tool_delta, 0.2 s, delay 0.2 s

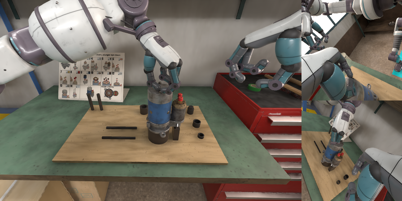R 249 139 307, 0 100 0, -52 0 86, 12, tips 24 36 134, 26 81 136, 9 54 93. L 33 194 374, 0 100 1, -83 -1 56, 0, tips 24 -45 133, 27 -70 135, 9 -56 79. Base. Camera 437, 0 52 86, 100 0 0

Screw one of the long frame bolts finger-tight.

R500500500500500500501t500500500i500500500m500500500 L500502501500501435500t500502500i500498500m500500500 B500500500
